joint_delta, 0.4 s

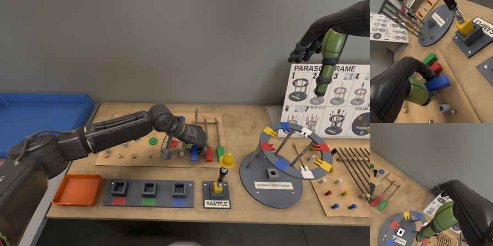R joints 108 63 -69 120 -96 98 -125, 423 -253 412, 0 0 -100, 100 0 0, 96, tips 15 -12 123, 21 106 124, 4 106 125, -13 107 122, -28 104 102. L joints 61 23 -80 88 75 -51 -33, 463 -37 47, 15 0 -99, 0 100 0, 20, tips 14 -29 124, 24 -64 125, 7 -66 125, -10 -43 56, -22 -42 51. Torso joints 419. Base. Head 0 49. Camera 101 -2 619, 66 0 -75, 0 -100 0

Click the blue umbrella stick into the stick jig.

L454551479672180528682486t504476492i498513496m499510496r500501500l501501501 B500500500
